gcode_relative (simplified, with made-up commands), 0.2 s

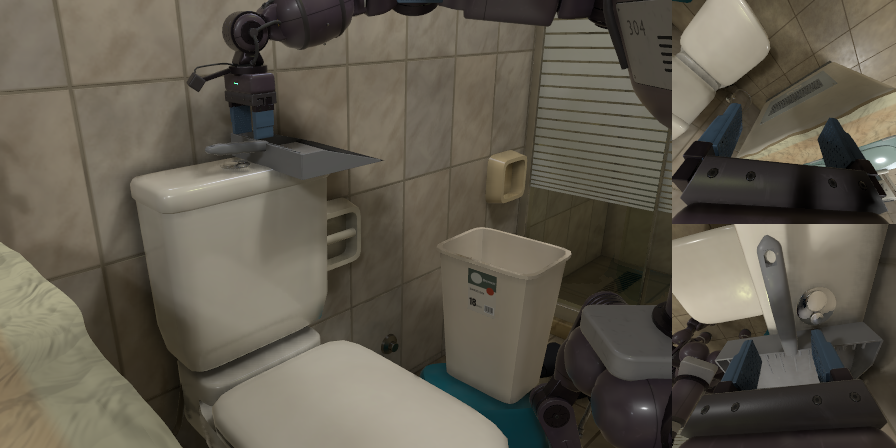R 853 -149 931, 1 -2 -100, 71 -71 2, 62. L 584 421 1137, 3 0 -100, 0 100 0, 94. Camera 624 876 1105, 7 -94 -33, -100 -6 -2

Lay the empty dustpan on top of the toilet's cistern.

T1 G91 G1 X-19.3 Y17.0 Z22.7 A0.0 B-0.1 C0.5 S94.0
